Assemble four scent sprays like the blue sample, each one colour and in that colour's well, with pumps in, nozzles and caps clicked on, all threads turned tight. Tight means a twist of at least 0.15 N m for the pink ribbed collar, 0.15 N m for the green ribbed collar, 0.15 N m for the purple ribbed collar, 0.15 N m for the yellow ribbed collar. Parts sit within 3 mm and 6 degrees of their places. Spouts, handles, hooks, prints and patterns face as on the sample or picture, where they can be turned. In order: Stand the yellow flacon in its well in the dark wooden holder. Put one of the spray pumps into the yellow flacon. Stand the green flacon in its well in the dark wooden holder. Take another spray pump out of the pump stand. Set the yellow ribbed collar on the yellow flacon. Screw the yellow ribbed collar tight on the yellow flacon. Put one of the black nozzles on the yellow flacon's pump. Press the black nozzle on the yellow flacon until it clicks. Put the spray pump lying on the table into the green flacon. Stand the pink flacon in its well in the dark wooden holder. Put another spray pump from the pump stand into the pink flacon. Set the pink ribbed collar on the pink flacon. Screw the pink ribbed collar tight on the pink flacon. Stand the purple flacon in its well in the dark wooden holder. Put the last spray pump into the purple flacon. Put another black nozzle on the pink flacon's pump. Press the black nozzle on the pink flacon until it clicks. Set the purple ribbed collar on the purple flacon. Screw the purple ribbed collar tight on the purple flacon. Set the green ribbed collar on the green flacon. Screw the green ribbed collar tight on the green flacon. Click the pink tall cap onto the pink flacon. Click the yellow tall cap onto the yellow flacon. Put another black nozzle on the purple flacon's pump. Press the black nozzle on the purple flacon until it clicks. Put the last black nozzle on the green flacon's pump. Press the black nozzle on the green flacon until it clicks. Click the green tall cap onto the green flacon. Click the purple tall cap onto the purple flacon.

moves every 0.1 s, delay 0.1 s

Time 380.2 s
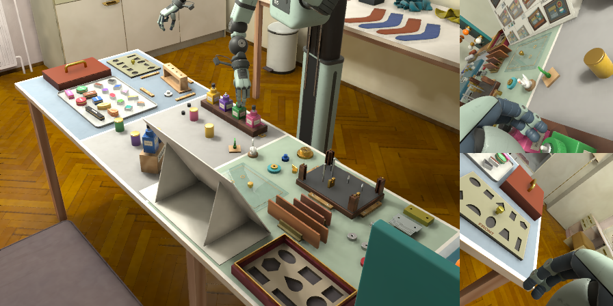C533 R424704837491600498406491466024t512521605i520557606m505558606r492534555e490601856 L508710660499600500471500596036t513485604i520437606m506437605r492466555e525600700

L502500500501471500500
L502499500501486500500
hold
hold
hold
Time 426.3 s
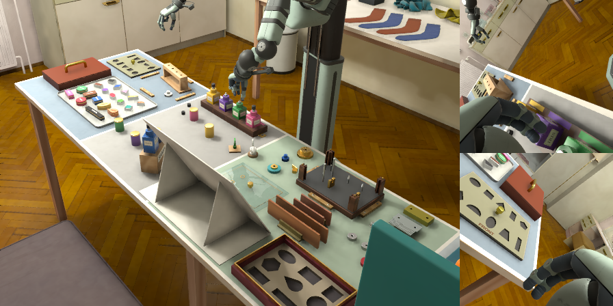C533 R424704837491600498406491466024t512521605i520557606m505558606r492534555e490601856 L507704661500600500540500408035t513484605i520437605m505437605r491466555e544606666

L501497500500487500500
L502499500500473500500
L502499500500462501500
L502499500500457501500
L501499500500455500500
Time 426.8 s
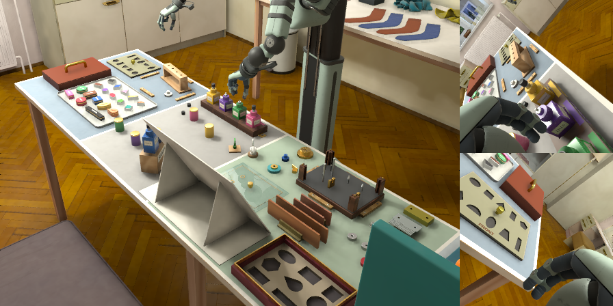C533 R424704836491600498406491466024t512521605i520557606m505558606r492534555e490601856 L507703661500600500576500435035t513484605i520437605m505437605r491466555e548600667

L501499499500455500500
L501499500499460500500
L501499500499467500500
L500499500500481501500
hold
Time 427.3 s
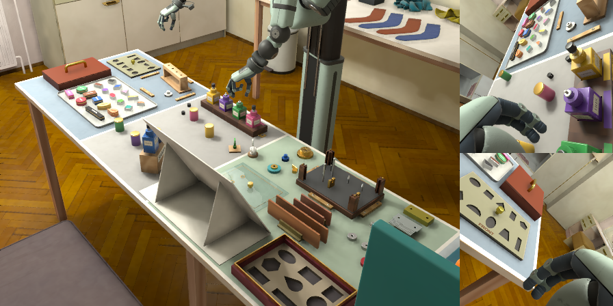C533 R424704837491600498406491466024t512521605i520557606m505558606r492534555e490601856 L508703661501600500600499502035t513484605i520437605m505437605r491466555e550591672

L501500499
hold
hold
hold
L501502500
L501505500
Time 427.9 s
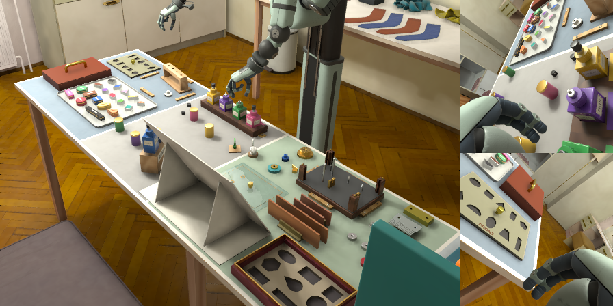C533 R424704837491600498406491466024t512521605i520557606m505558606r492534555e490601856 L507703661500600500600500504035t513484605i520437605m505437605r491466555e550590672

L501510499
L502514499
L502515499
L501514499
L501510500
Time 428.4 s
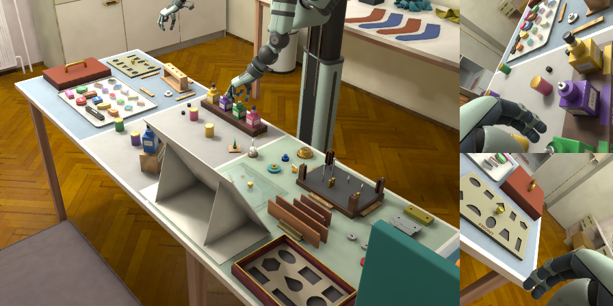C533 R424704837491600498406491466024t512521605i520557606m505558606r492534555e490601856 L508709660500600500600500504035t513484605i520437605m505437605r491466555e548595670

L501506500
L501503500
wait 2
Lt500498500i500501500m500502500
Lt500495500i500504500m500505500
Lt500495500m500505500
